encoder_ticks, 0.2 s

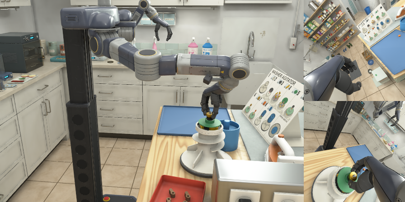R joints 43 83 -82 39 112 -109 -119, 518 -336 221, 0 0 -100, -51 86 0, 25, tips 15 27 125, 24 66 125, 6 67 125, -10 41 65, -21 39 59. L joints 104 73 -34 116 94 -110 5, 281 421 406, 0 0 -100, -100 0 0, 40, tips 15 -19 124, 21 -74 125, 4 -75 125, -12 -75 122, -27 -77 109. Torso joints 746. Base. Camera 399 -1359 635, -10 94 -34, 99 10 0
2536,2995,1109,2497,3320,805,696,25,15,27,125,24,66,125,6,67,125,-10,41,65,-21,39,59,3229,2882,1658,3373,3118,799,2108,40,15,-19,124,21,-74,125,4,-75,125,-12,-75,122,-27,-77,109,746,0,0,2048

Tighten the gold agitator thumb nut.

2534,2995,1109,2492,3319,804,695,8,16,41,120,23,60,123,6,62,123,-10,41,62,-20,39,57,3228,2882,1657,3373,3117,799,2108,40,15,-19,124,21,-73,125,4,-75,125,-12,-75,122,-27,-78,109,746,0,0,2048
